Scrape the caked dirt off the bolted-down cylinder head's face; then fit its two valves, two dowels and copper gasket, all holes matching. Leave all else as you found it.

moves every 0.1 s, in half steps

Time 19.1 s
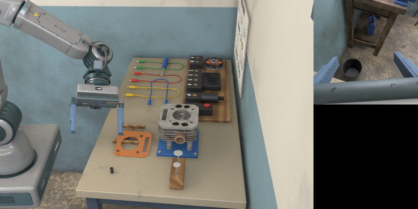C532 R458638440505554416404479480110e379563484

hold
B500500503
B499500512
B497500526
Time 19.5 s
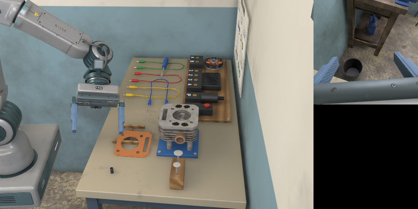C532 R459638442507554416405479478110e379563484

B496500540
R499500503 B495500550
B494500559
B493500566
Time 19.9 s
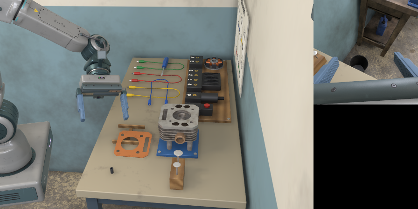C532 R462638459520554418409479464110e377563487

B493499573
B493499577
R500500500 B493499580
B492499580
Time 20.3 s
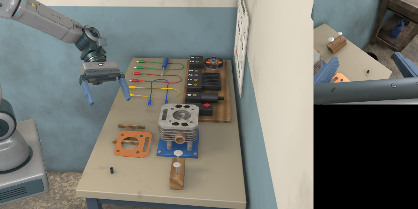C532 R462638483538554425420479444110e373563491

B492499577
R497500499 B492499572
B493500565
B494500557
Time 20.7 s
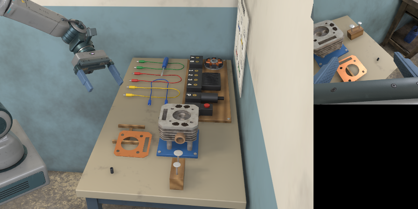C532 R456638504553554434433479429110e367563493

B496500547
B497500536
R501500497 B498500524
B499500512
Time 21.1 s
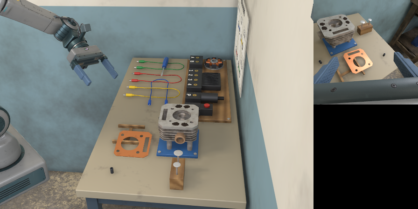C532 R453638513559554440440479423110e365563495

B505500507
R502500499 B517500513
B531501527
B545502541
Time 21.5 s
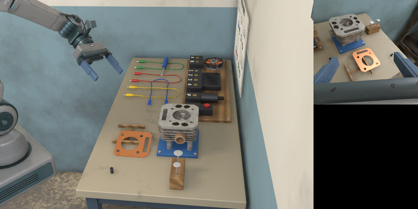C532 R457638521561554442444479420110e369563499

R496500505 B554502547
B558502550
B558503551
B554502547
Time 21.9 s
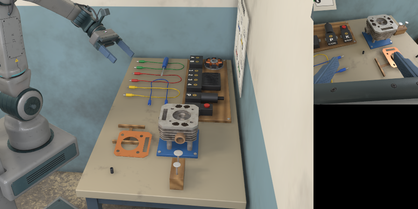C532 R468638559570554453458478412110e383563520

B545502538
B532501527
B517501515
hold
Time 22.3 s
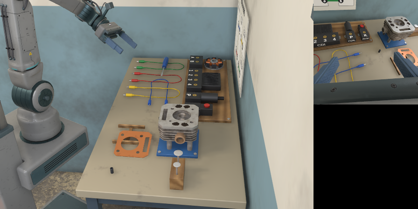C532 R470638575573554458464479409110e390563533

R502502499
hold
hold
hold
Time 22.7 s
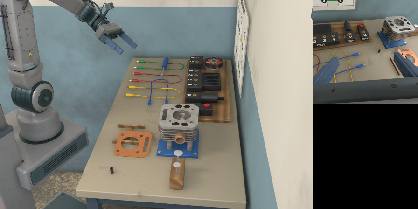C532 R470638574573554458464479409110e390563532

hold
R508502514512506497500
R517506529526514494500
R525510546543524493500
